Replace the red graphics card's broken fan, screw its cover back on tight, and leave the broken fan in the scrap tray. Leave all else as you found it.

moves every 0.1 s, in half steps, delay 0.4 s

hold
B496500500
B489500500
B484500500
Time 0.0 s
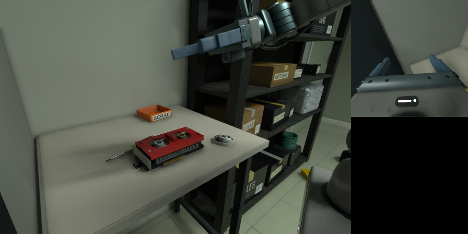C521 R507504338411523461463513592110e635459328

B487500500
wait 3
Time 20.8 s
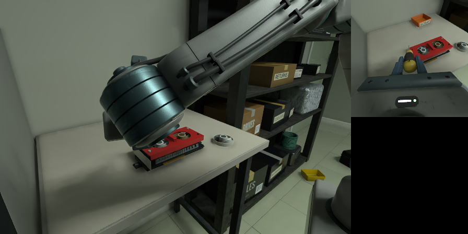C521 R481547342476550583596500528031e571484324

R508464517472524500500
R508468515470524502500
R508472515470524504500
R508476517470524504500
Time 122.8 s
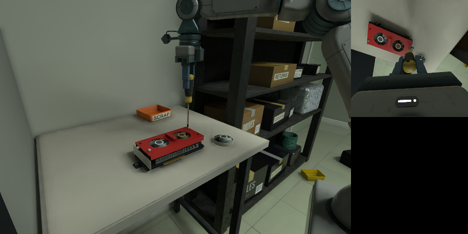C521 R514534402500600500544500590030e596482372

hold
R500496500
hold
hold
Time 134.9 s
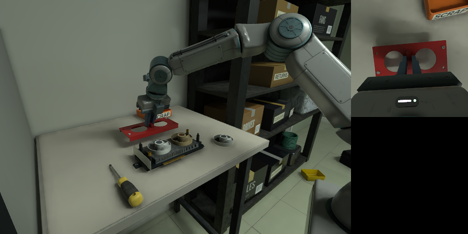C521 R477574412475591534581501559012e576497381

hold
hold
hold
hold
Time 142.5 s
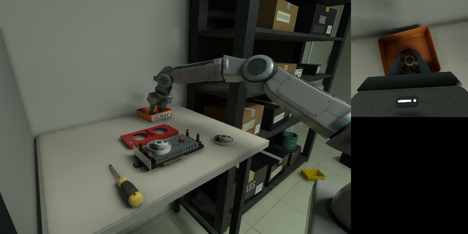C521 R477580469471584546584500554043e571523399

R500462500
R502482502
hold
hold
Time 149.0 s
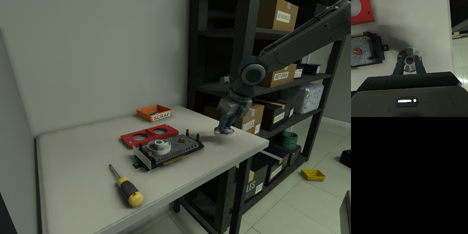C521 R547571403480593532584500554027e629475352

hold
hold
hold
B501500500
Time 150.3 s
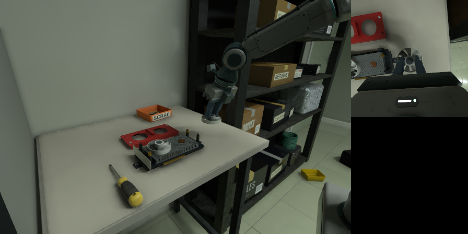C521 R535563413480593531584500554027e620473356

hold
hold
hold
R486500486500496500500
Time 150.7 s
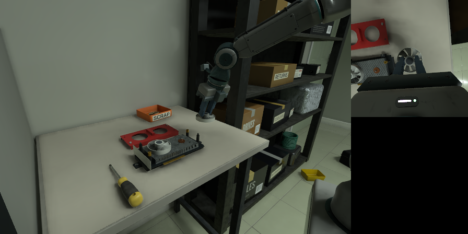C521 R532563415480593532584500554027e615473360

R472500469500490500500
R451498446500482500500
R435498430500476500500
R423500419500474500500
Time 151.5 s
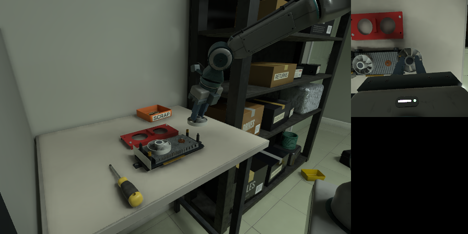C521 R520563403476593529576500565027e612474360

R491528489
R500518500
hold
hold
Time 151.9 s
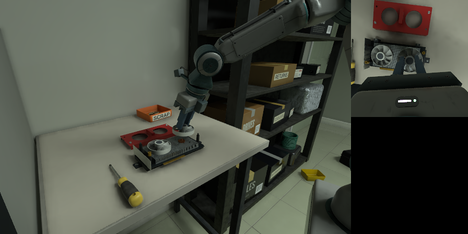C521 R508566389472593525565500576027e605476364

hold
hold
hold
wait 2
R500502500
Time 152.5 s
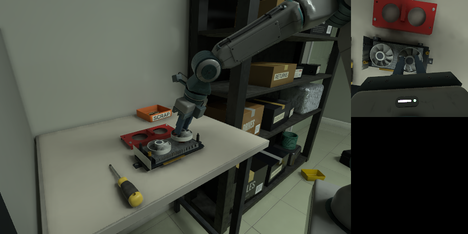C521 R507569389472593525565500576027e603477365

R500504500
R502506500
R502508500
R500510500
R500512500
R500510500
R500510500
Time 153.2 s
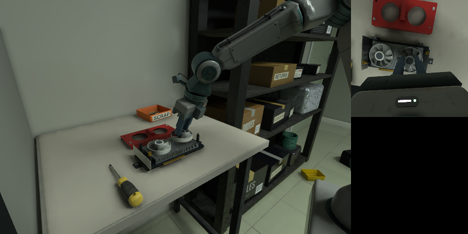C521 R507570389472593525565500576027e603477365

R500510500
R500510500
R500508500
R500500500
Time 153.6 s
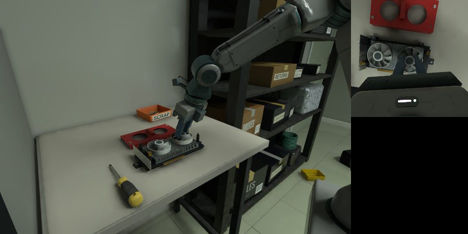C521 R507572389472593525565500576027e602478366

hold
hold
hold
hold
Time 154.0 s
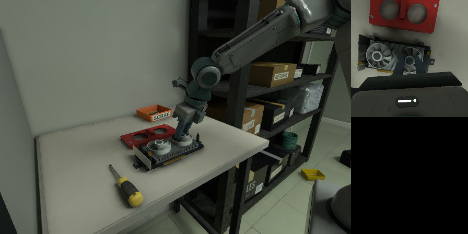C521 R507573389472593525565500576027e602478366

hold
R500500500500500500516
hold
hold
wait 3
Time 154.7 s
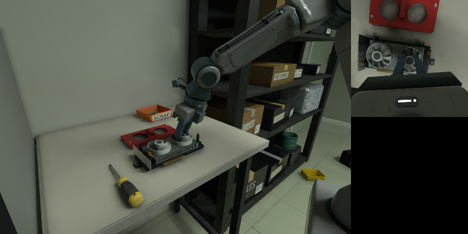C521 R507573389472593525565500576029e602478366

R502480502
R497462504500500500496
R473456522500506502500
R445466541502512502494
R423482558502516502500
R414492565502518504495
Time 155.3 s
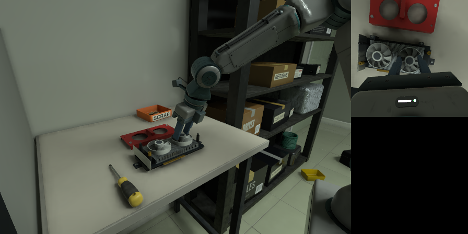C521 R507572389472593525565500576043e602478366

R410500570504520503500
R416504565504518503500
R432520551504514503500
R452534538502510504500
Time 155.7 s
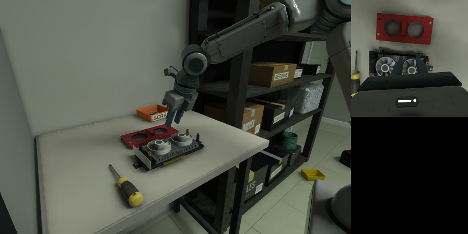C521 R498564396473592527570500571033e596481371

R474538519502506502500
R491532507502502502497
R500518500
R502508500500500500500
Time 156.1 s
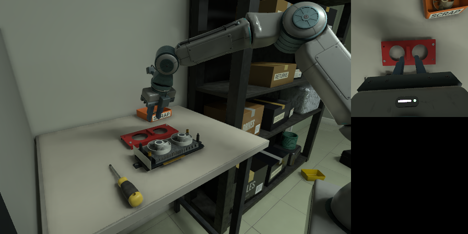C521 R481566409475591532579500562028e581493378

hold
hold
hold
hold
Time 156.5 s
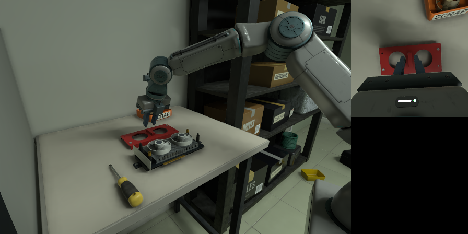C521 R477572412475590534580500560025e576496379

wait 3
R500516500
R500532500500502500496
R500538500
R500530500
R500518500
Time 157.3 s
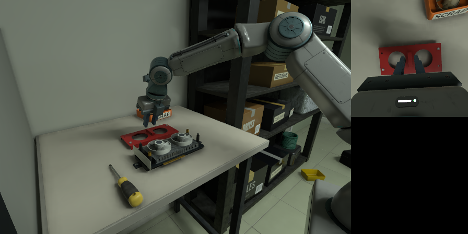C521 R477573412475591534580500560025e576497380

hold
hold
hold
hold
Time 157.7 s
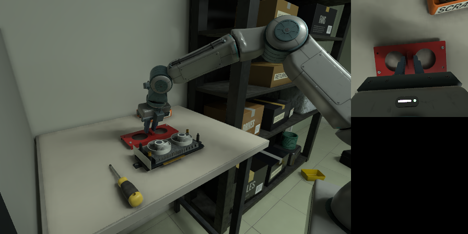C521 R477579412475591534581500559021e575498380

hold
R500498500500500500495
R500498500500500500491
hold
R500500500500500500494
hold
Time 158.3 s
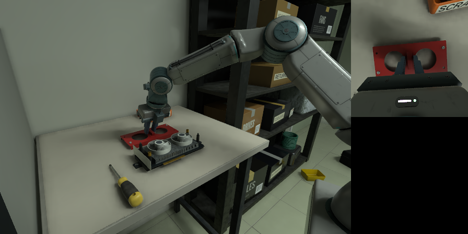C521 R477580412475591534581500559020e574499380

hold
hold
R500482500
R500462500
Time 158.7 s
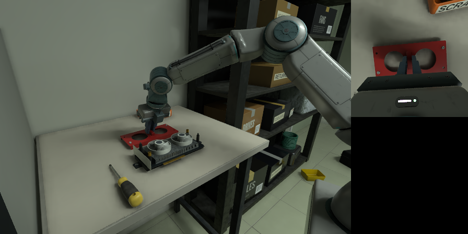C521 R477580412475591534581500559012e574499380

R500438500
R502426498e517484494
R512428482
R526444466
R536468451
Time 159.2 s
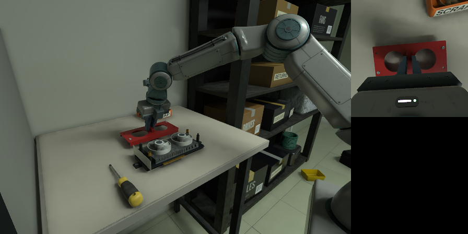C521 R477575412475591534581500559012e575498380

R541488442
R545498438
R546498438
R546500436
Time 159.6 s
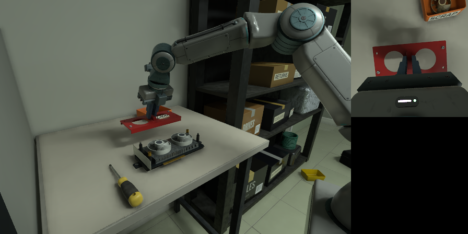C521 R481562407475591534581500559012e580492377

R545502438
R543506442
R538510449
R522520469
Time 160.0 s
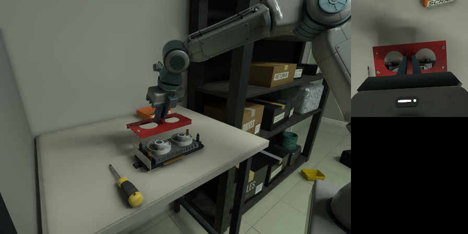C521 R490561394475591534581500559012e588484369

R508524487
R502518500
R500506500
hold
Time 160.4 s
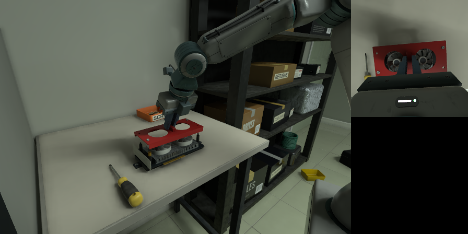C521 R498563383475591534581500559012e595478361

hold
hold
hold
hold
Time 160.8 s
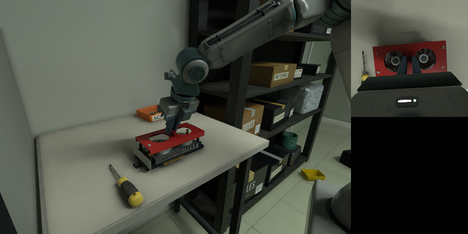C521 R499566382475591534581500559012e594478360

R500502500500498500500
R498506500
R498510500500498500500
R500510498
R500508498
R500504500
R500502500
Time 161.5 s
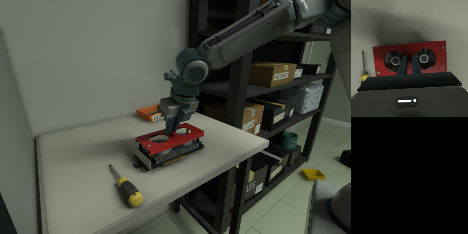C521 R499567382475591534580500560012e594478361

hold
hold
hold
R500500500
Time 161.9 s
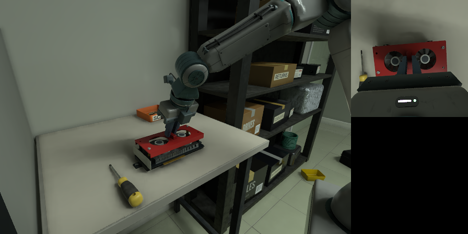C521 R498568382475591534580500560012e593479361

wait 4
R502500498
R502502498500502500500
R500504498
R500504498
R500506498
R500508498
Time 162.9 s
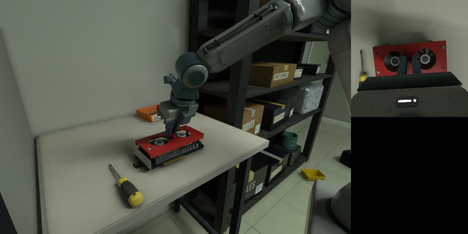C521 R498569382475591534580500560012e593479361

R500512500
R500514500
R500510500
hold
hold
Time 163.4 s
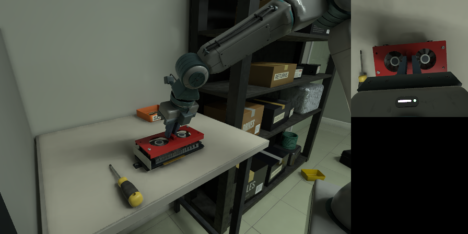C521 R498569382475590534580500560012e593479361

hold
R500502500
R500500500
hold
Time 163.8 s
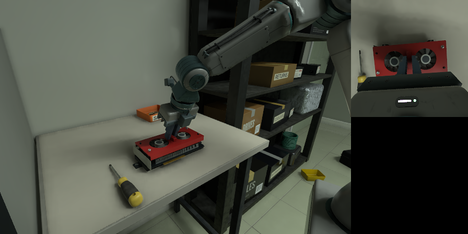C521 R498571382474590534580501559012e593479361

hold
hold
R500498500
hold
hold
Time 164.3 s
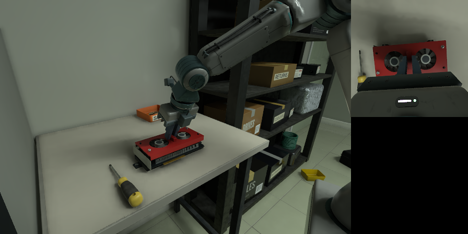C521 R498570382474591534580501559012e593479361

hold
R500500500500500500515
hold
hold
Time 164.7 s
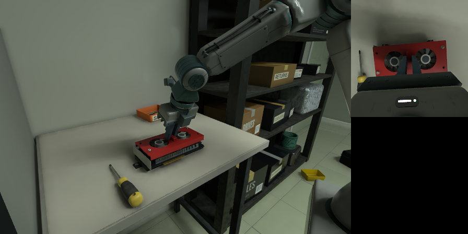C521 R498570382475591534580500559012e592479361

hold
hold
hold
hold
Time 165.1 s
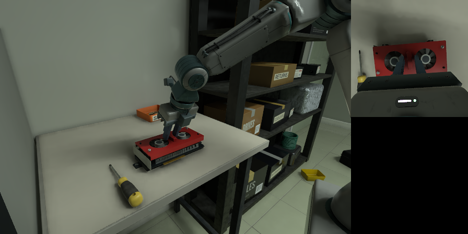C521 R498570382475591534580500560027e592479361

hold
R500484500500502500500
R502468502500506500500
R505468505496516502500
R509480511494528503500
R512490517491542505500
R514494516489552505500
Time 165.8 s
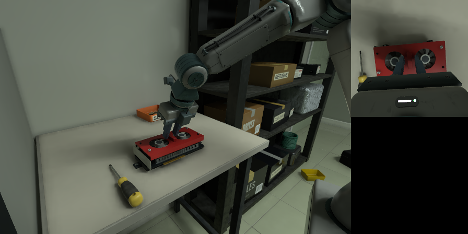C521 R498568382475591534581500559027e593479361

R517498520489560505500
R515500522489564507497
R517500522487566508500e489508511
R519502520485566508500e492508515
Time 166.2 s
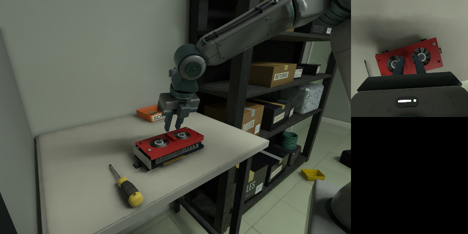C521 R500564384481592534592505538027e594478360

R517502520487566508500
R517500520487566506500
R517500520487566506500
R517502520487566508500
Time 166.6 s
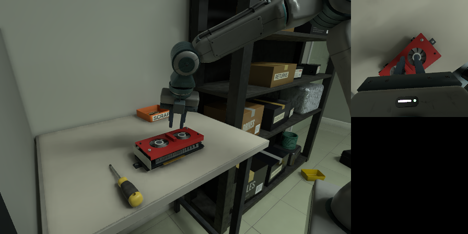C521 R504564389491594532599512492024e592479360

R514502518487566508500
R514500518487566508500
R514500518487564508500
R514500518487564508500
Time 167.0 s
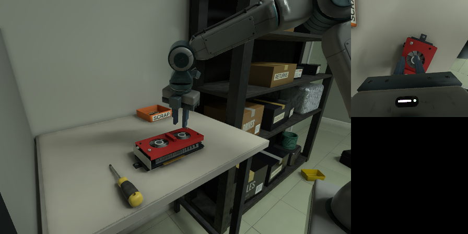C521 R507564393500597524583514446024e590480363

R512500517487560506500
R512502517489554505497
R510500513491546505500
R507502511491540505500
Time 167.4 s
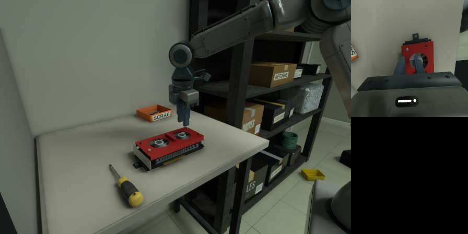C521 R510565397503599513548510413024e589481364

R505504509492534503500
R505508507494526503500
R504512503496516502500
R502516502498508500500
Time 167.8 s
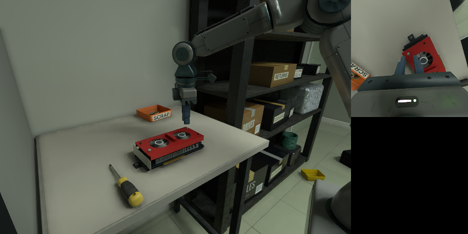C521 R512565400501600504512504401021e590482366

R500512502
R500506500
hold
hold
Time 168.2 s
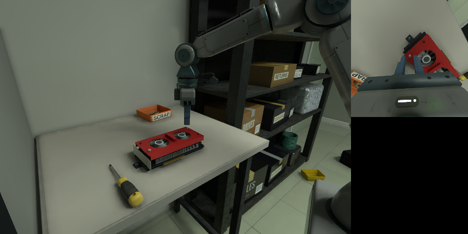C521 R513567401500600500495500400021e590482367

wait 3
R500508500
R500514500
R500518500
R500514500
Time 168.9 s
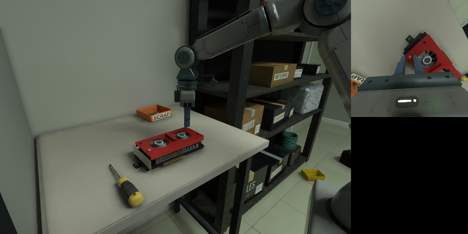C521 R513568402500600500495500400021e590482368

R500508500
hold
hold
R500500500500500500497
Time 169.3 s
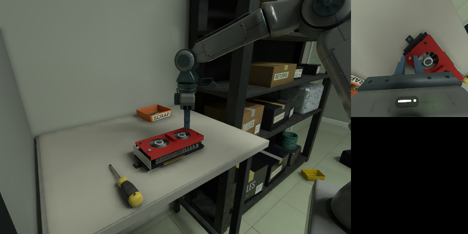C521 R513571402500600500495500400021e589483368

R500500500500500500496
hold
R500500500500500500497
hold
R500500500500500500497
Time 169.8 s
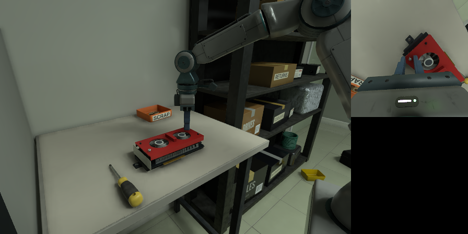C521 R513571402500600500495500400018e589483368

hold
R500500500500500500497
hold
hold
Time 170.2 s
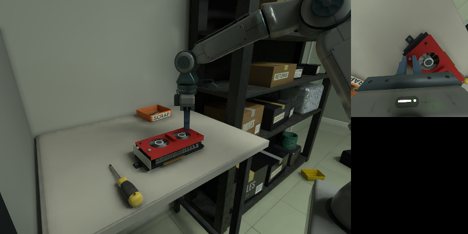C521 R513572402500600500495500400014e589483368

hold
hold
R500500500500500500496
R500500500500500500497
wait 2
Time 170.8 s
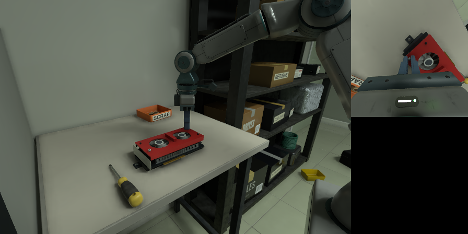C521 R513572402500600500495500400008e589483368

hold
hold
R502498500
R504498501
hold
R504500499
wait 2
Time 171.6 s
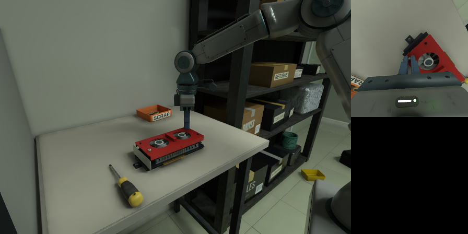C521 R513571402500600500495500400007e589483368

hold
hold
hold
hold
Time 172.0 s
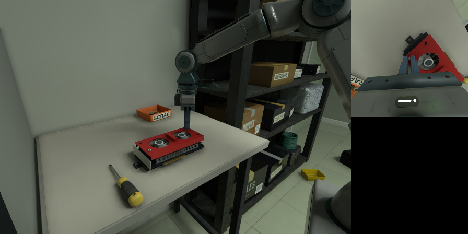C521 R514571402500600500495500400007e589483368

hold
hold
hold
R502500500
R500500500
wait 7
R500500500501500504500
R500500500503500510500
R500500500504502512500
R500500500504500514500
R500500500504500512500
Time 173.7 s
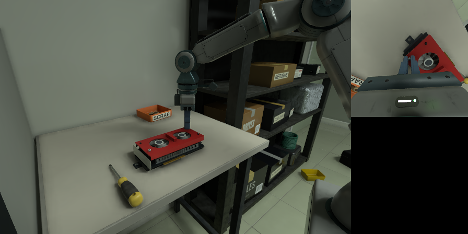C521 R514571402500600500495500400007e589483368

R502498500503500510500
R500500500501500506500
hold
R498498502500500502492
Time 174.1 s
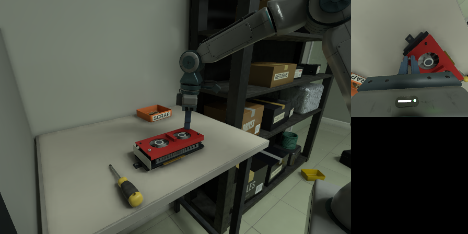C521 R513571402492600502494502400007e592481366

hold
hold
hold
hold
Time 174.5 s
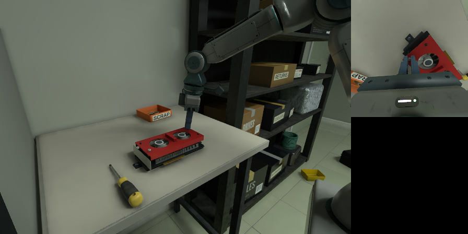C521 R514571401488599503494502400007e594480365

R498498500501500504500
R500498500503500510500
R500498500504500514500
R500498500504500514500
R500498500504500512500
R500498500503500510500
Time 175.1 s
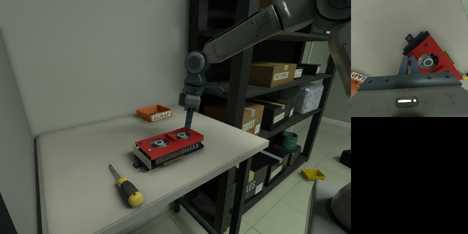C521 R514571401487599503494502400007e595479365

hold
hold
hold
hold
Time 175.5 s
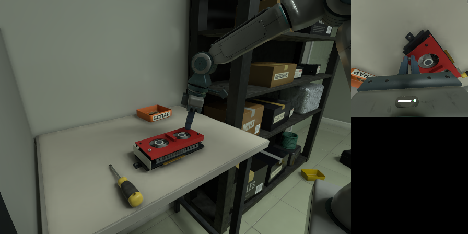C521 R514571401479598505494504400007e598477363

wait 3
R500498500501500506500
R500496500501500510500
R500496500504500512500
R500496500504500514500
